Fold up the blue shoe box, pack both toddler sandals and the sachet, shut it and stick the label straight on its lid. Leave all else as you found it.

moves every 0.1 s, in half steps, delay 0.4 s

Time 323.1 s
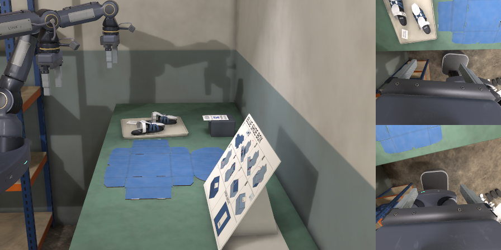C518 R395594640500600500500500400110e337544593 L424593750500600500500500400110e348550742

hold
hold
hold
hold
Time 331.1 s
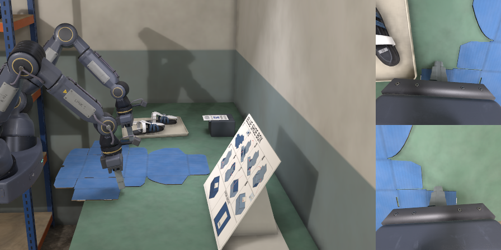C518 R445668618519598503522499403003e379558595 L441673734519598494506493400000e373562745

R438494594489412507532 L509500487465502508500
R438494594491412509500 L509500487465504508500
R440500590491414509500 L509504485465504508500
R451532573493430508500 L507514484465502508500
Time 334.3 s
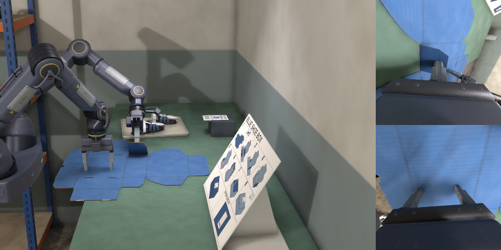C518 R417677662500600500600500507085e391565611 L450667692505571430504430429000e386582755

hold
hold
hold
hold
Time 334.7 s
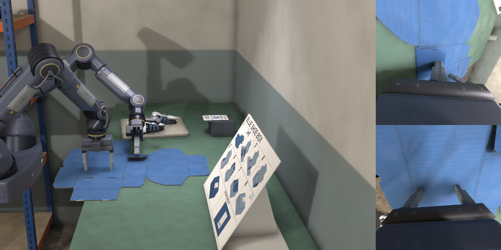C518 R417677662500600500600500507085e391565611 L450673688505571430505430429000e389586755

L500500500
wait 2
L500484504500502500500
L499464512500504500500
L498448534
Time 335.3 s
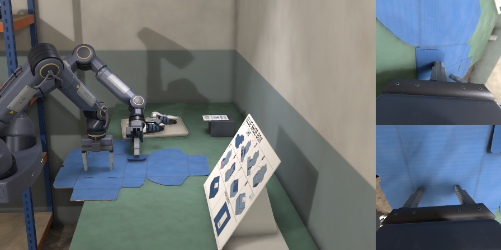C518 R417677662500600500600500507085e391565611 L450674688505571430505430429000e389586754

L496446558e470480526
L496466584
L489486598
L459496599
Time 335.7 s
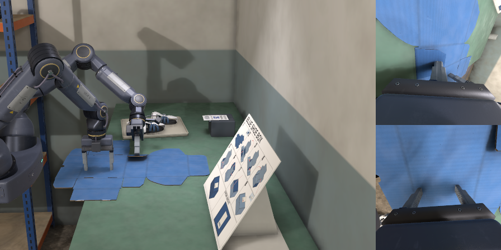C518 R417677662500600500600500507085e391565611 L450669690503571430503429429000e387583755

L427494595
L400496581
L390502563
L379508542
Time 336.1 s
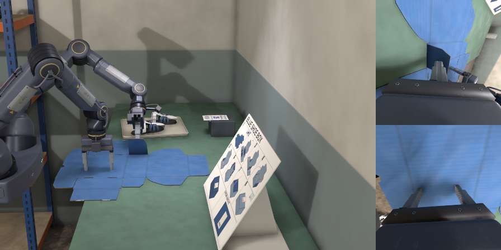C518 R417677662500600500600500507085e390564611 L448663707504571430503429429000e379581763

L372512529
L370514521
L375516518
L385528508
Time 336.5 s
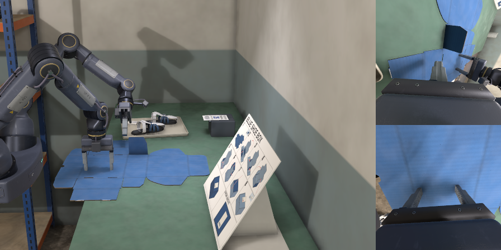C518 R417677662500600500600500507085e391565611 L428663723504571430503429429000e362572771

L402546495
L439564478
L472570462
L494542443
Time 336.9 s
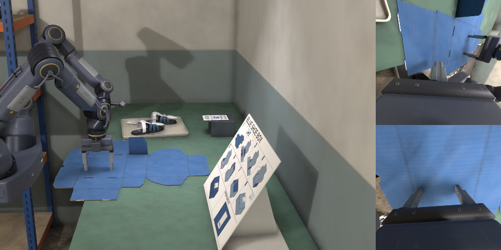C518 R417677662500600500600500507085e391565611 L402667728504571430503429429000e347566772

L500504434
L502472446
L501456460
L500450472
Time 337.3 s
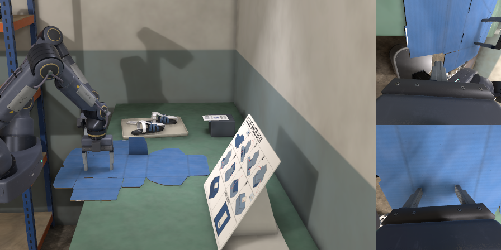C518 R417677662500600500600500507085e391565611 L391680721503571429503429430000e351572776

L500450476
L501448462
L502450446
L503466428
